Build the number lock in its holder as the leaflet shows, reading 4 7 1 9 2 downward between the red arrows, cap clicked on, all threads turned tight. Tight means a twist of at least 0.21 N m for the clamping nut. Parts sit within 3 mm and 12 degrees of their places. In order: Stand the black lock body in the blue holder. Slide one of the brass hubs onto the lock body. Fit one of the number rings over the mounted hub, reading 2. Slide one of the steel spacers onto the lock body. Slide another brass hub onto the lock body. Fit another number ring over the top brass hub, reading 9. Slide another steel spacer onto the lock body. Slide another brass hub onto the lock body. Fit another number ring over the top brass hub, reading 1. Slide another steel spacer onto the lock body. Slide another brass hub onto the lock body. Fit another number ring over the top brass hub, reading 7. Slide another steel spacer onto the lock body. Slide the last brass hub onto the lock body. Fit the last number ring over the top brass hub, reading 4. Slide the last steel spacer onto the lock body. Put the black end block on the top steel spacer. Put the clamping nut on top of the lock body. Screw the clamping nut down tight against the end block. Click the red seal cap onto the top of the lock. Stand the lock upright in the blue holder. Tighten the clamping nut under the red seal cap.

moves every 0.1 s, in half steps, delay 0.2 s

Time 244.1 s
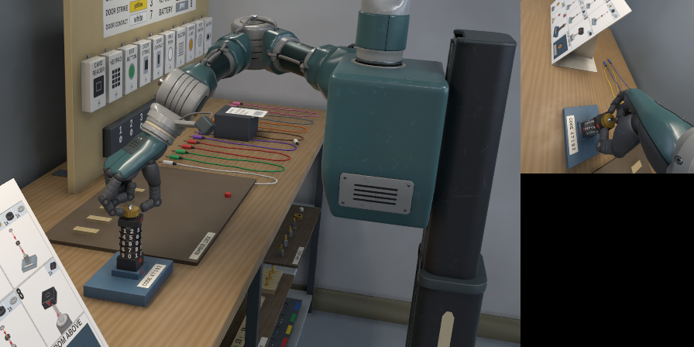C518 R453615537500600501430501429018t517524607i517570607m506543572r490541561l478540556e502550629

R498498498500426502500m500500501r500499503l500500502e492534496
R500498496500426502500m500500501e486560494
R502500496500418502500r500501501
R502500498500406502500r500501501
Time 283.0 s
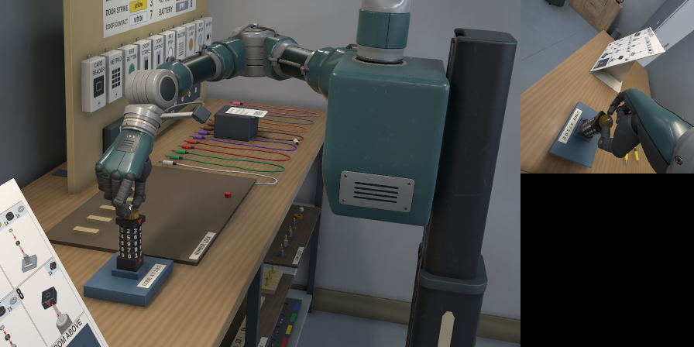C518 R454615537499600500472500404012t516528607i518566608m507545562r490542556l478541551e502556629

R500504498500508500500
R500504498500516500500
R502504498500522500500
R502506498500526498500
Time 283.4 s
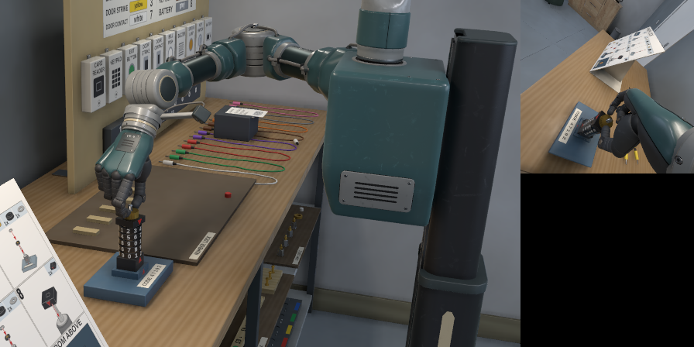C518 R453615537499600500471500404012t516528607i518566608m507545562r490542556l478541551e502556629

R500506498500528498500
R500506498500528500500
R502506498500518500500
hold
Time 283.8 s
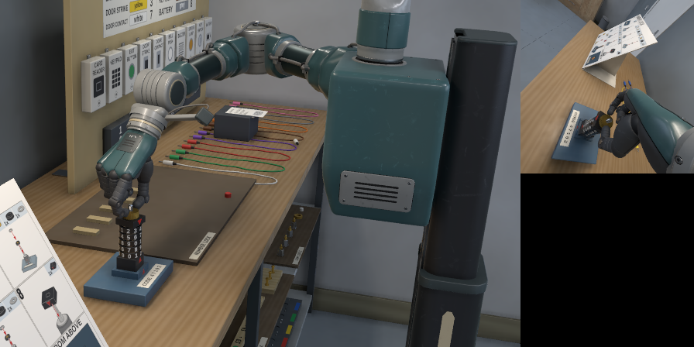C518 R453615537500600501455500411012t516528607i518566608m507545562r490542556l478541551e503555629

hold
R502506498500510500500t506525487i504478487
R502506498500518500500
R502506498500522498500
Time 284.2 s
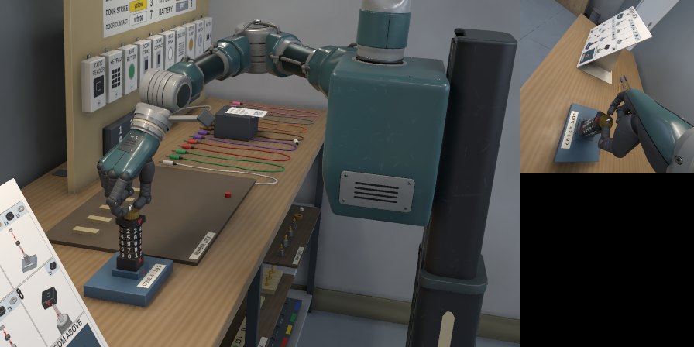C518 R453615537500600500449500414012t516528607i518566608m507545562r490542556l478541551e503554630

R502506498500522498500
R502506496500516500500
hold
hold
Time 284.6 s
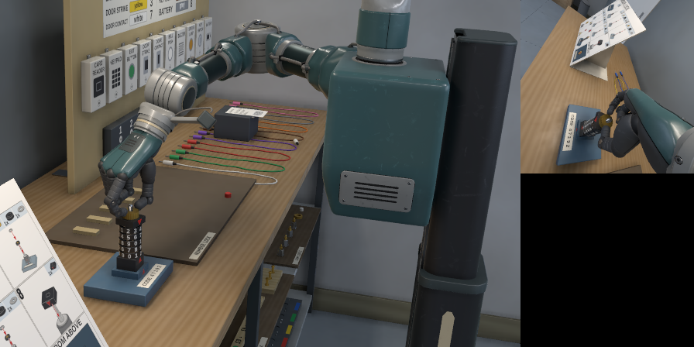C518 R453615537500600500438500422012t516529607i519566608m507545562r490542556l478541551e503554630

hold
Rt503513494i501487494
R502506498t500501500i500499500
Rt500499500i500501500
Rt500498500i500502500
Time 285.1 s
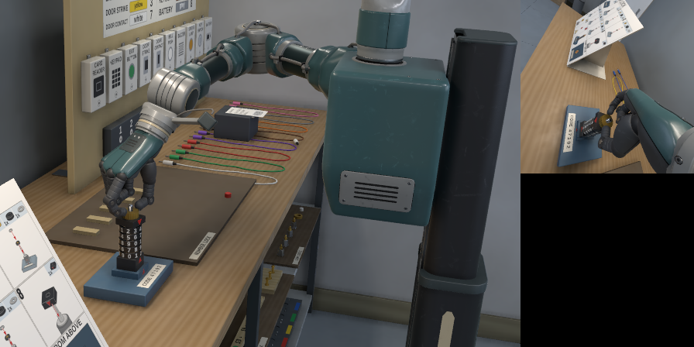C518 R453615537499600500436500423012t515528606i518566608m507545562r490542556l478541551e503554630

Rt500497500i500503500
Rt500496501i500503500
Rt500497500i500503500
Ri499502500m500499505r500498503l501498502
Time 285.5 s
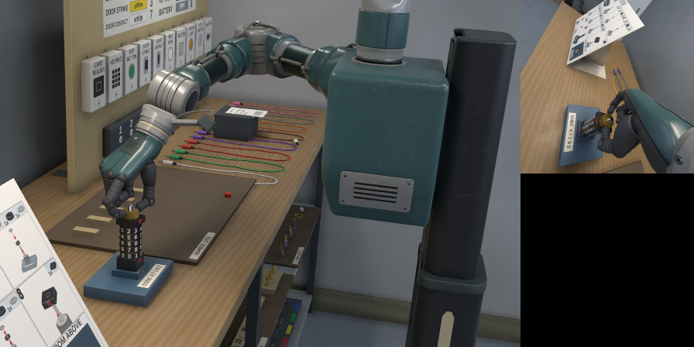C518 R453616537500600500435500424017t515525606i518569608m507545562r490542556l478541551e503555630

Rt501499500m500498507r500498506l501498505
Rm500498507r500499505l500499504
Ri499500500m500500506r500500503l500501504
Rm500501505r500500502l500500504
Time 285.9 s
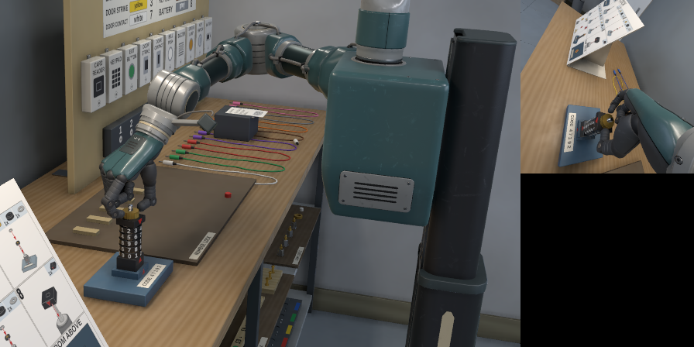C518 R453616537499600500435500424019t516523607i518571608m507543568r490540560l479539554e503555630

Rr500500502
Rr500500502l500499502
Rr500500502
R502498496t501506500i501494500r500500503l501500501
R500494496t501511500i501489500
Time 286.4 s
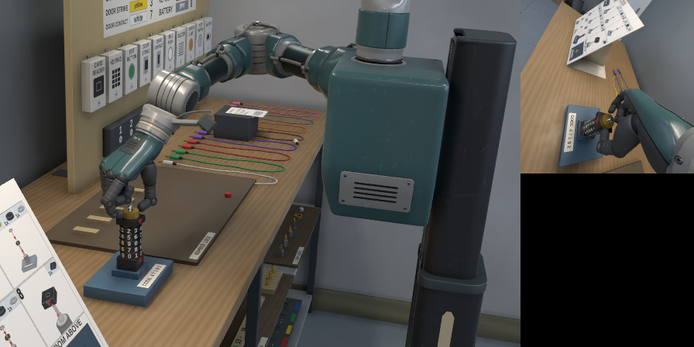C518 R453616537499600500435500424019t516523607i517571608m507544574r490540564l478539559e503555630

R500492496t501506498i501495498m500500499r499500500l501500500
Rt501512494i502489493m500500497r500500497l500500498
R502498496500502500500t502521489i504482488
Rt502523488i504480488m500500497r500500497l501500497
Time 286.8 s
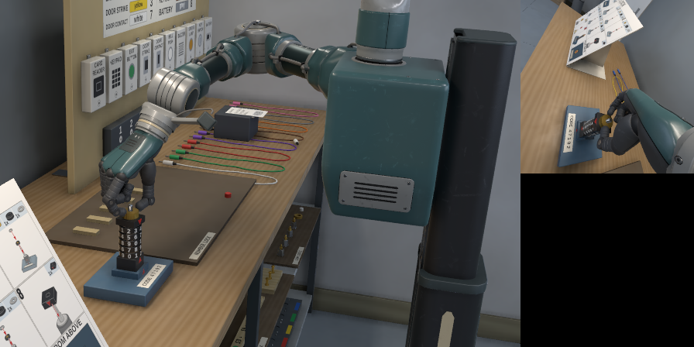C518 R453615537499600500435500424012t517528607i517566607m507544573r490540565l479539559e503554630

R502500496t503523488i504479488m500500497r500500497
R502506496t502518491i502483491m500500497r500500497l501501498
R502508496500506500500t502516492i501484492m500500497r500500497l500500498
R502508496500516498500t503519491i503482491m500500497r500500497l500500498
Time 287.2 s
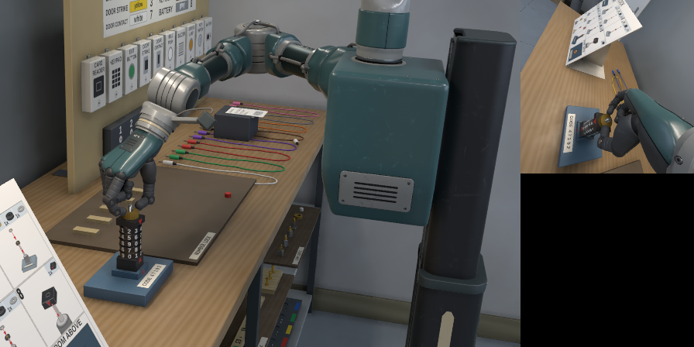C518 R453615537499600500434500425011t517528607i519566608m507544569r490540562l479539556e503554630

R502508498500526498500t503521489i504481489m500500497l500500498
R502508498502530498500t504524488i504479488m500500497r500501497l500501498
R504510498502530498500t504524487i503478486l500501498
R502510498500530498500i503478487m500501498
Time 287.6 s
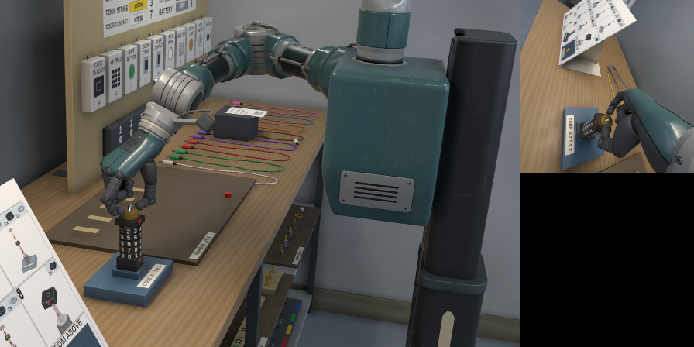C518 R453615537500600500424500436012t515528607i519566608m507544565r490540558l479540553e502555629

R502510498500530498500r499501499l500501499
R502510498502530498500
R502510498502524500500e490504494
Rt509525487r500502499e496502498
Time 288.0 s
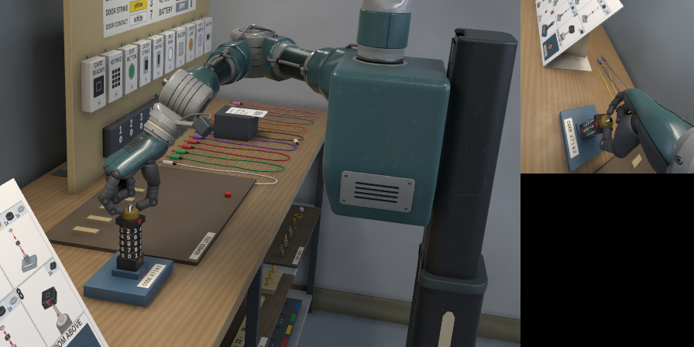C518 R453615537500600500413500450012t513528606i519565607m507545563r490541556l478541551e501556628

hold
hold
hold
R502510498500510498500
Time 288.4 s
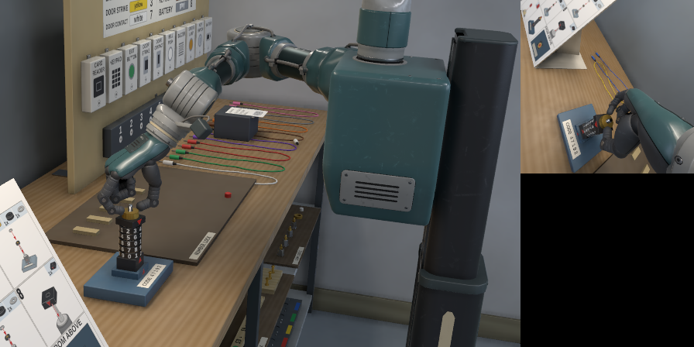C518 R453615537499600500410499457012t512528606i519565607m507545563r490543556l478541551e499556627

R502510498500518498500
R502510498500522498500
R502510498502522498500
R502510498502516498500t511525487i503479488
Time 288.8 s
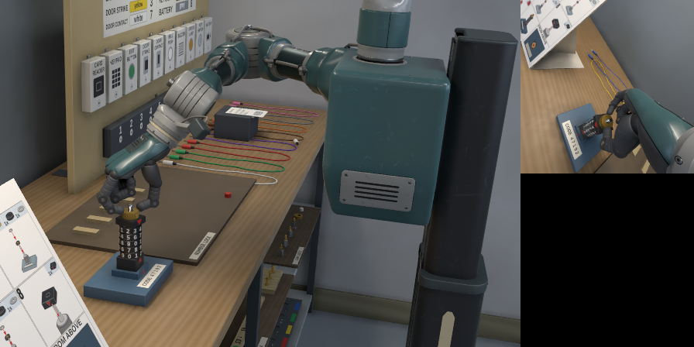C518 R453615537500600500407500464012t512528606i519565607m507545563r490543556l478541551e498557626

hold
R502510498500504500500
hold
hold
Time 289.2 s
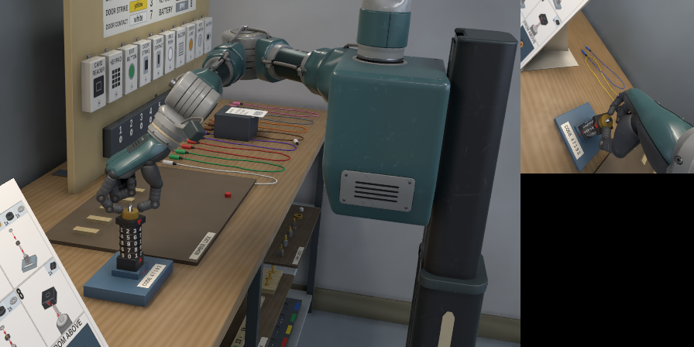C518 R453614537500600501404500472012t515528606i517565607m507545563r490543556l478541551e497557625

R502510496500510498500
R502510496500518498500
R502510496500522500500
R502512498502522500500
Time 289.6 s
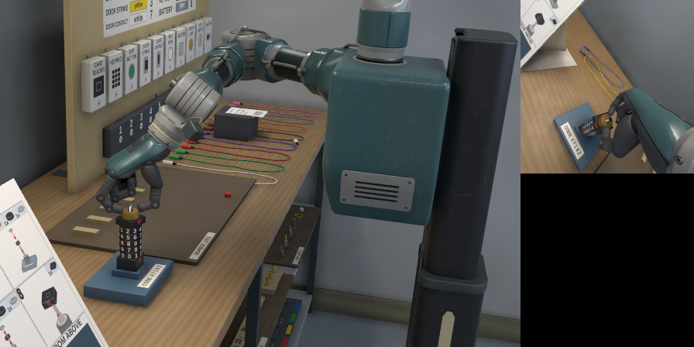C518 R453614537500600500403500475012t515528606i517565607m507545563r490543556l478541551e496557624

R502512498502516498500
hold
R502510498500504500500
hold
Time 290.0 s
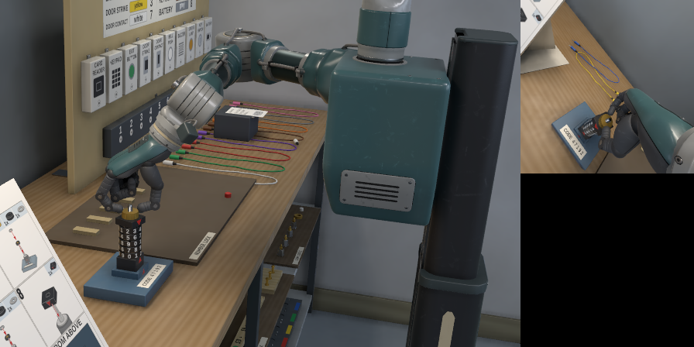C518 R453614537500600501401500486012t515528606i517565607m507545563r490543556l478541551e494558622

hold
R502506498t507520491i503484492
R502504498t503507498i501494498
R502502498t500499500i500501500
Rt500498500
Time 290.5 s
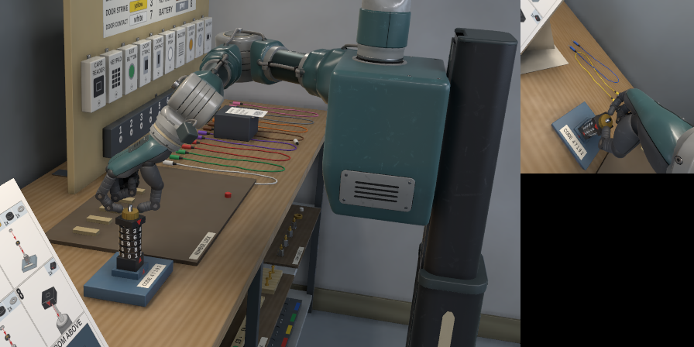C518 R453614537500600500401500487012t515528606i517565607m507545563r490543556l478541551e494558622

Rt500498500i500502500
R502502498500500500500t499497500i499503500
R502500498500494500500t499497500i499504500m500500502r500499501l500499501e506494506
R502498498500486500500t501498500m500499506r500499502l500499504e510490510
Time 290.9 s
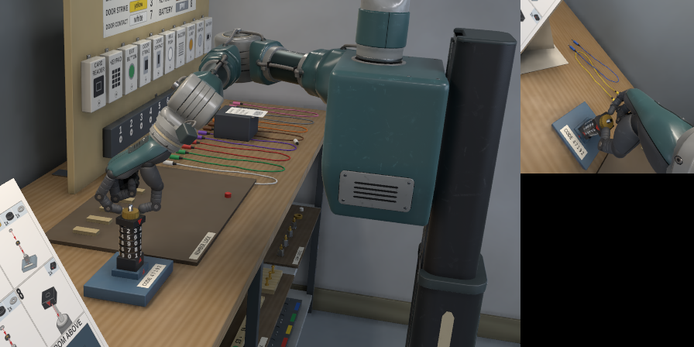C518 R453615537500600500401500487015t515526606i517567607m507545563r490543556l478541551e494558622

R502498498500474500500r500498506l500499503
R502498498500464500500t502499500m500500506r500499504l501499506
R502498498500474502500m500500505r500499507
R500498498500490502500m499500504r500499505l501499504
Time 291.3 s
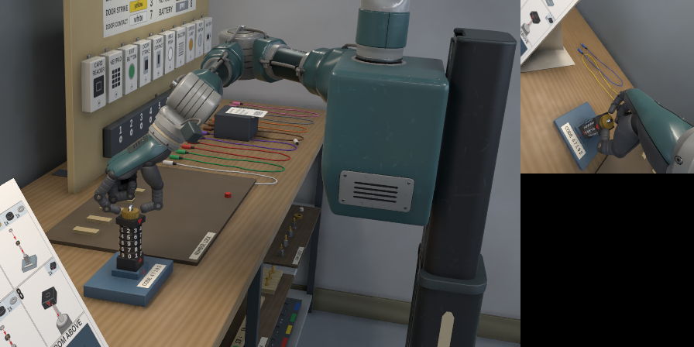C518 R453615537501600501403501474018t516523606i517570607m507544569r490541560l478540555e495557624

Rm499500503r500499503
Rr500500502
Rm500500501r500500501
hold
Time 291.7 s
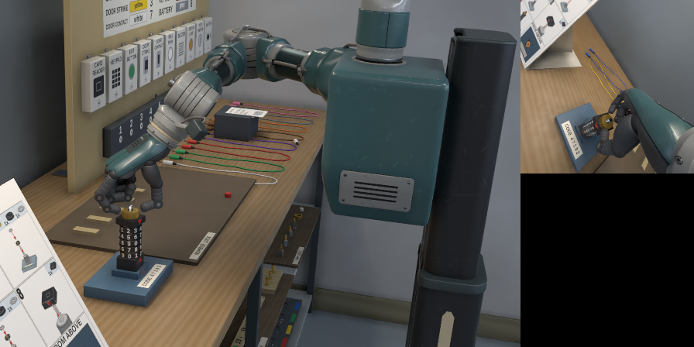C518 R453615537500600501406500466019t517523606i517571607m506544574r490540566l479539559e498557625

hold
R504502498
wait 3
Rt501506500i501495500
R500498496t501511500i501489501
Rt500503499i500498499
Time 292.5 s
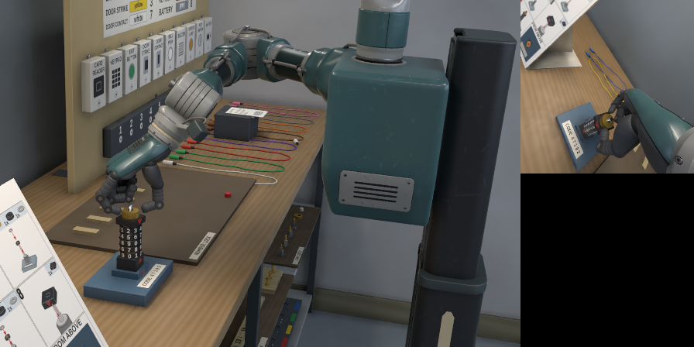C518 R453615537500600501406500466019t517523606i517571607m506544574r490540566l479539559e498557626

Rt500507497i501493496m500500497r500500498l500501498
Rt502517491i503485490r500500497l500500497
R502502498t503522489i504481489m500500497r500500497l501500497
R500504498t502518491i503484491m500500497r500500497l501501497
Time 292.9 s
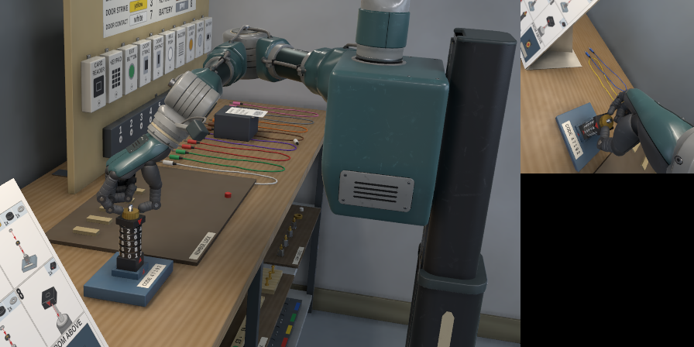C518 R453615537500600501406500466012t517527606i517566607m506544574r490540566l479539559e498557625

R500508498500502500500t502516493i503485493m500500497r500500497l501501498
R500510498500512500500t502517492i503484492m500500497r500500497l500500498
R502510498500524498500t503520491i504482491m500500497r500500497l500500498
R502510500502530498500t504522490i504480490m500500497l500500498
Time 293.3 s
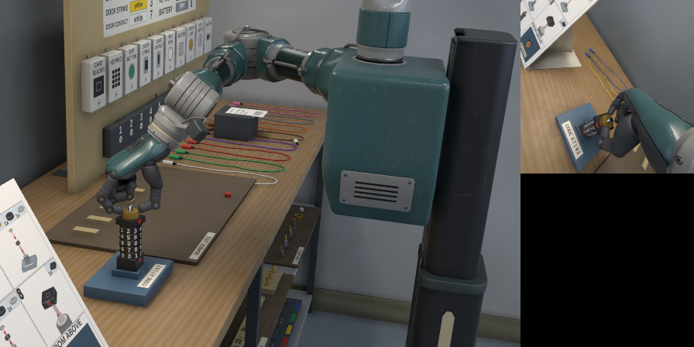C518 R453615537500600500406500467012t517528606i517566607m506544569r490540561l479540555e498557625

R502510498502530498500t504524488i502478488m500500497r500501497l500501498
R502510498502528498500m500500497l500501498
R502510500500530498500m500501498e483500483
R502510500500530500500m500501498r499501499l500501499e481500477
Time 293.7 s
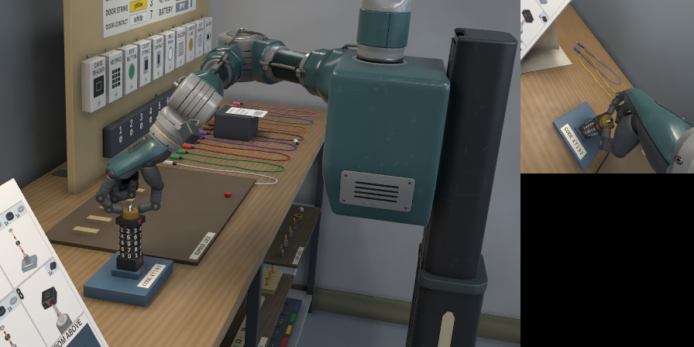C518 R453615537500600500401500484012t515528606i518566607m506544565r490540558l479540553e494558622

R502510500502528500500e481504477
R502510500502518498500e488508488
Rt509524487r500502499e496512494
hold
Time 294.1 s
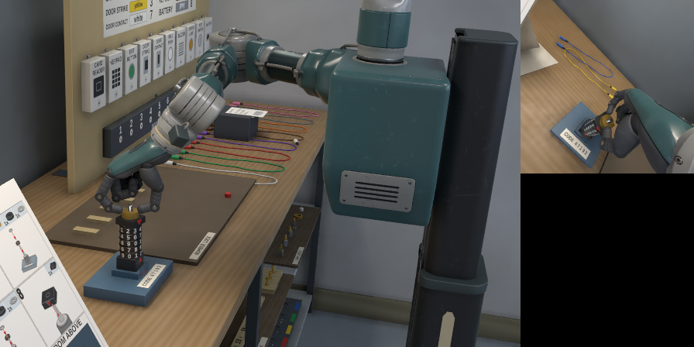C518 R453615537499600500400499504012t513528606i521565607m506545563r490541556l478542551e490558618

hold
R502510500500506500500t507519491i500482491
R502510500500512498500t502507498i499494498
R502510500502514498500t500499500i501500500r500499500
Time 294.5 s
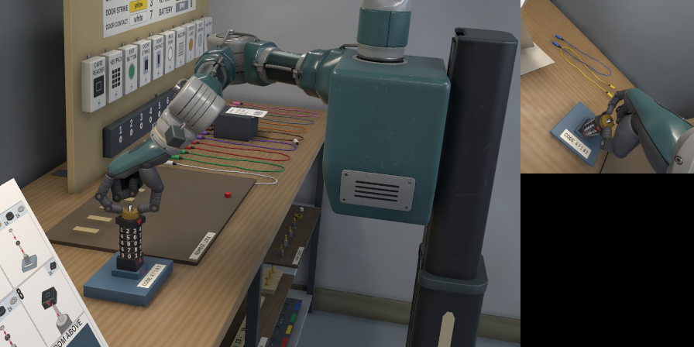C518 R453615537500600500400500507011t513529606i521566607m506545562r490543556l478542551e490559618

R502508500502516498500t500498500i502500499
R500506500500518500500t500497501i501502500
R502500498500520500500t500497500
R502496498502520500500t499496500i500503500
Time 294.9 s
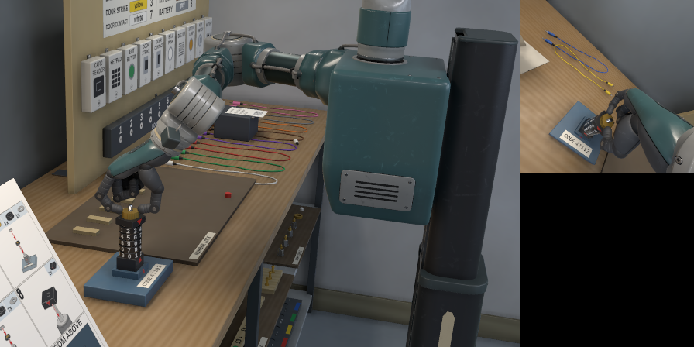C518 R453615537501600501401500515013t513528606i520566607m506545562r490542556l478542551e488559616

R502498496502518500500e487494484
R502500498500516500500t502498500i499502500m500499505r500500503l500499501
R502498498500512500500t503500500i497501500m500498507r500499504l501498505
Rt503500501i497501501m500498508r500498507l500499504
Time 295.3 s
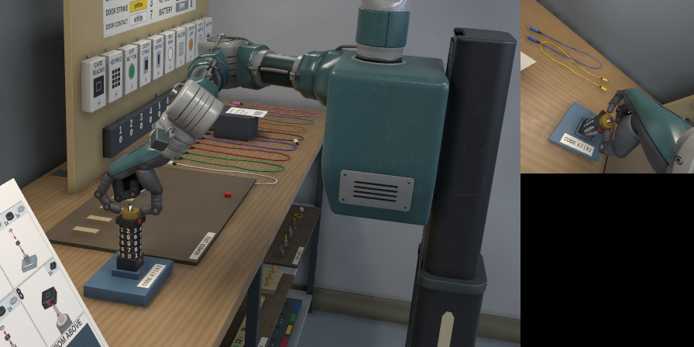C518 R453615537500600501404500530019t512523606i520569607m506545563r490542556l478542551e485559612

Rt503500501m500500506l500499503
Rt502500500m500501504r500499504l501498503
Rm500501503
Rt501503500i500497500r500500503l500500504
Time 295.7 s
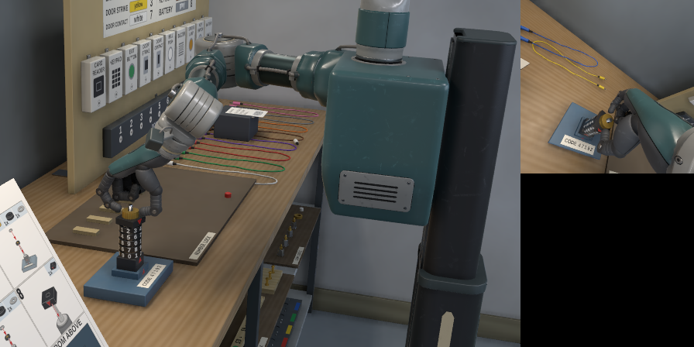C518 R453615538501600500406500533019t515523607i517571608m506543571r490540563l478540555e485560611

Rt501509500i501492500
R502500496t501508500i500497499l500501501
Rt501509497i501492496m500500498r500501498l501501498
Rt502516492i503485491m500500497r500500497
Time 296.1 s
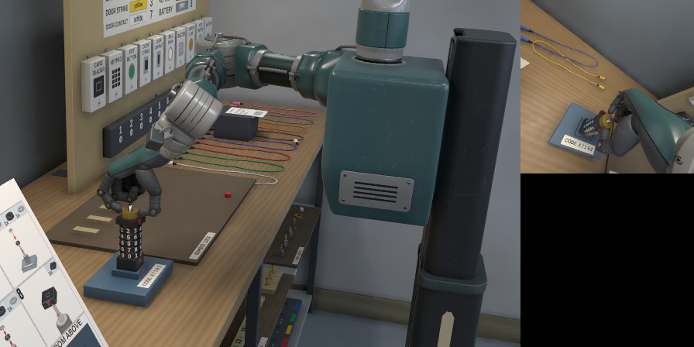C518 R453615537501600500406500533014t517526607i517567608m506544574r490540566l478539559e485560611

Rt502521488i504479487m500500497r500500497l501500497
R500500498i504479488m500500497r500500497l500500498
R500504498t502523487i503478487m500500497r500500497l500500498
R500508498500498500500m500500497r500500497l500500498
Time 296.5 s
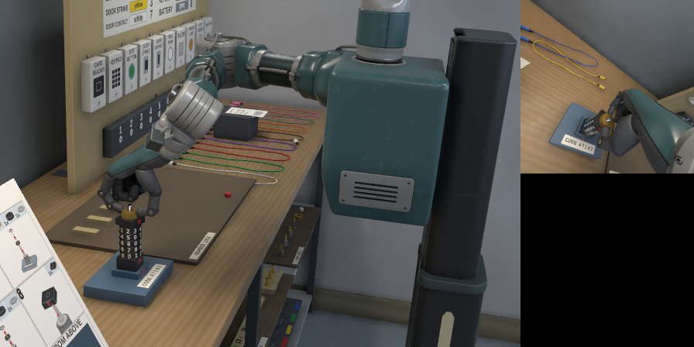C518 R453615537501600500406500533011t518529607i519566607m506544571r490540564l479540557e485560611

R502508498500490500500i503478488m500500497r500500497l500501498
R502508496500484500500m500500497l500501498
R500508498500480500500m500500497r500501497l500501498
R500508496500478500500
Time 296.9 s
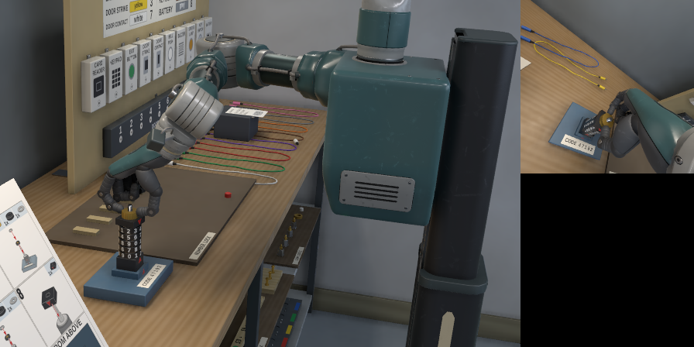C518 R453615537500600500405500531011t517528606i518566607m506544568r490540560l479540554e485560612

R502508496500478500500m500501498l500501498
R502508496500478500500m500501498r499501499
R502508498502478500500
R502508498502478500500
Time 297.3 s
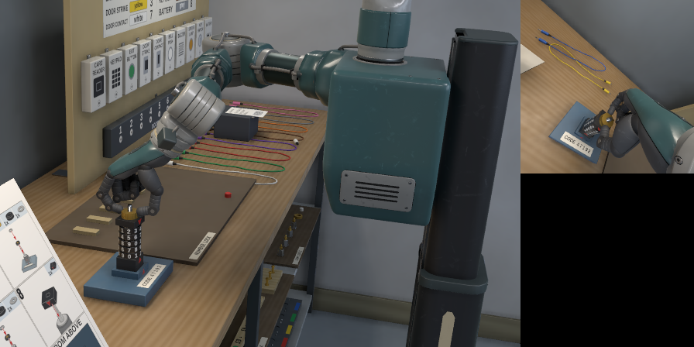C518 R453615537500600500401500517012t518528606i518566607m506544564r490541557l478541552e488559615

R502508496500478500500r500501499
R502508496500478500500e515496516
hold
hold
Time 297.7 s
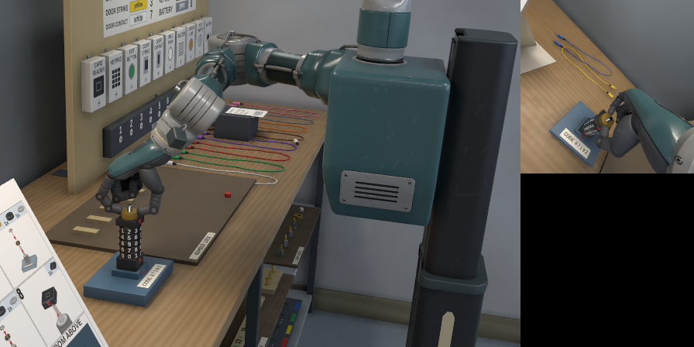C518 R453615537500600500400500501012t519528606i517566607m506545563r490542556l478542551e491559619

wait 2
R502508498t500518491i503482491r500501500
Rt500506498i501493498r500501500
Rt500499500i500500501r500499500
Rt500499500i500501500r500499500
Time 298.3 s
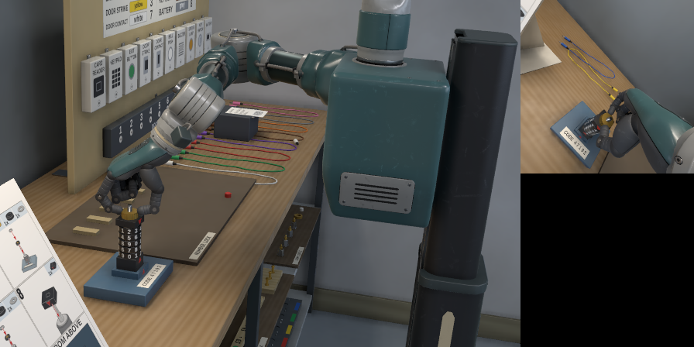C518 R453615537500600501400500497012t519528606i517566607m506545563r490542556l478542551e491558620

R502504498500498500500t500498500i500502500
R502502498500498500500t500497500i500503499
Rt499496500i499504500
R502500498i500502500m500500501r500500501l500500501
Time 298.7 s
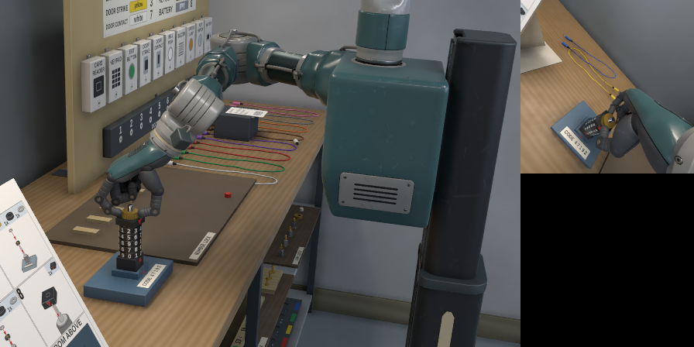C518 R453616537500600500400500496014t519527606i517567608m506545563r490542556l478542551e492559620

Ri500501500
Ri500501500
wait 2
R502494498t499505501i500495501m500499510r500498509l501497508
R500492498t499511500i501489501
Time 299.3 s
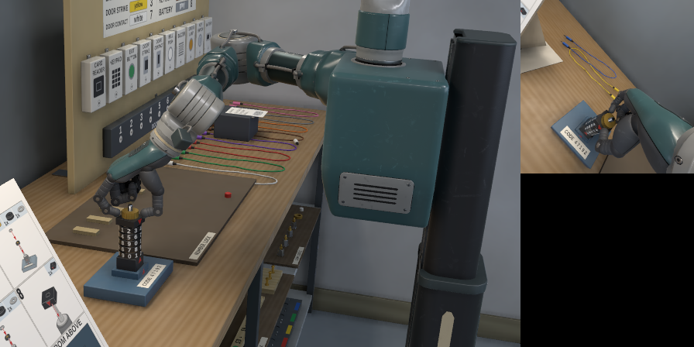C518 R453616537500600500400500496020t518523606i517571607m506545564r490542557l478542552e492559620

R500492498t499503499i500498499r500499506l501499505
Rt501509496i502493495m500501500r500501499l500501499
Rt502516492i503486491m500500497r500500497
Rt502520490i503482490r500500497l501500497
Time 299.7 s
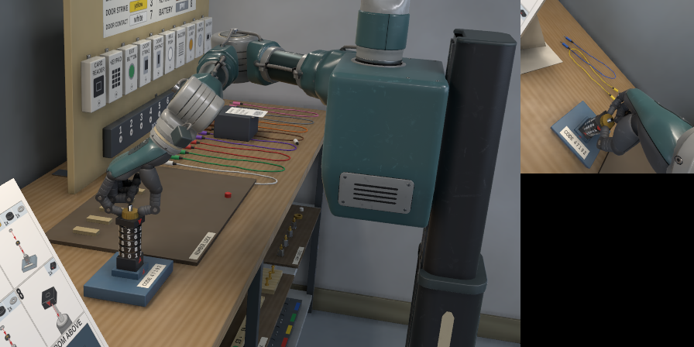C518 R453615537500600500400500496013t517527607i517566609m506543573r490540566l479539559e492558620

R500504498t501516493i502486493m500500497r500500497l501501498
R500508498500498500500t501513495i502488495m500500497r500500497l501501498
R502508498500492500500t502514494i503486494m500500497r500500497l500500498
R500508498500486500500t502517493i503484493m500500497r500500497l500500498
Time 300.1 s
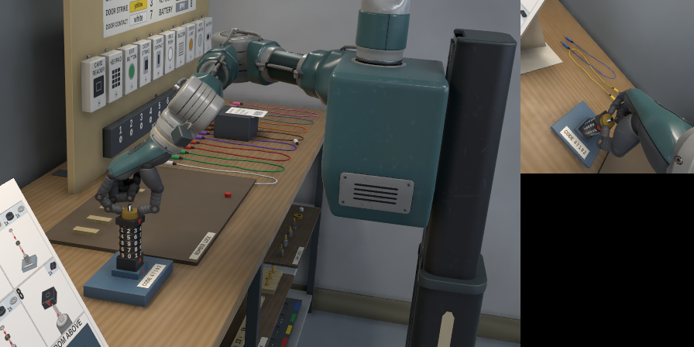C518 R453615537500600500400500496012t517528606i517567607m506544570r490540562l479540556e492558620

R500506498500484500500t502519491i504482491m500500497l500500498
R502506498500484500500t501522489i503480489m500500497r500501498l500501498
R502506496500484500500t501524488i503478488m500500497l500501498
R502506496500482500500m500501498r499501498
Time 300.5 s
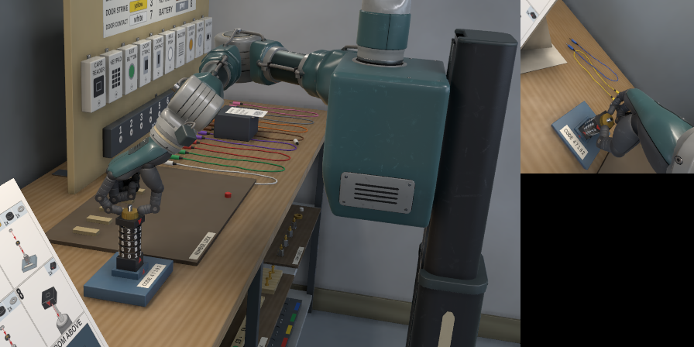C518 R453615537500600500401500488012t519528606i519566607m506544566r490540559l479540553e494558622

R500506498500482500500r499501499l500501499
R500506502500484500500t505524488
R500506502500484500500
R500506500500484500500i505478486r500502499e512496510
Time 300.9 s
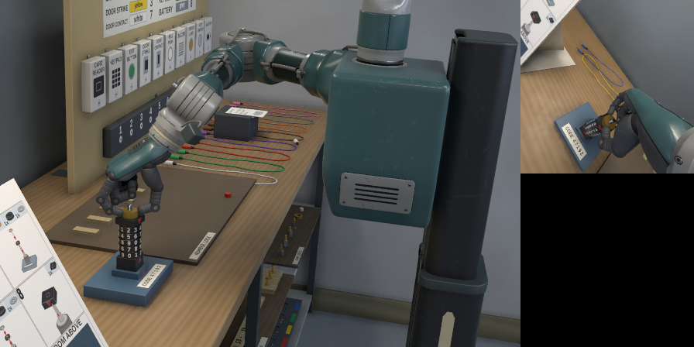C518 R453615537500600500403500476012t516528606i517566608m506545563r490541557l478542551e496558624

hold
hold
hold
Rt502518492i503483491
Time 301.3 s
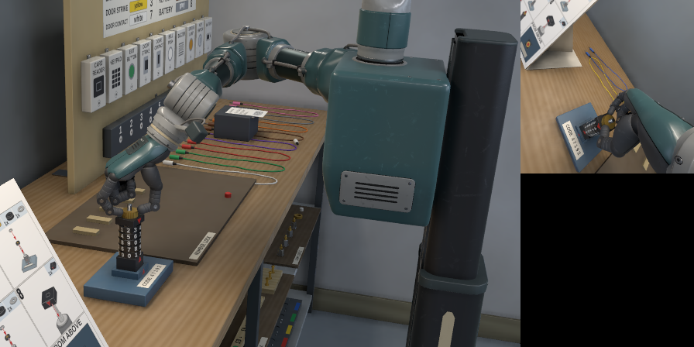C518 R453615537500600500406500466012t518528606i517566608m506545563r490543556l478542551e497557625

Rt501507498i501494498
Rt500499500i500501500
Rt500498500
Ri500502500
Rt499497500i499503500
Rt499496500i499504500
